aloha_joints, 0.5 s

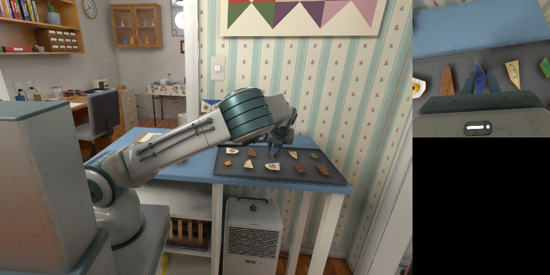R joints 101 60 70 88 137 -40 -24, 464 -517 41, 59 -7 -81, -13 -99 0, 27. Torso joints 430. Base. Camera -405 -286 421, 93 6 -36, 7 -100 0
[1.762, 1.047, 1.221, 1.534, 2.389, -0.691, -0.422, 0.25, 0.430, 0.000, 0.000, 0.000]

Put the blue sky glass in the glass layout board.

[1.643, 0.659, 1.035, 1.844, 2.367, -0.404, 0.169, 0.18, 0.430, 0.000, 0.000, 0.000]
